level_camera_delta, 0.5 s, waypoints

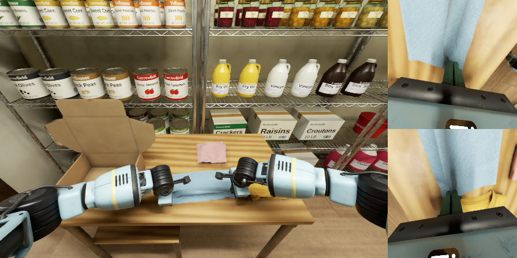R 178 622 387, -2 97 25, -9 -25 97, 2. L -111 626 356, -2 97 25, 8 25 -97, 2. Base. Head 0 36. Camera 1451, 0 59 81, 100 0 0

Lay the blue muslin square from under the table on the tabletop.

R501501485500500500528 L501502484500500500529 B500500500
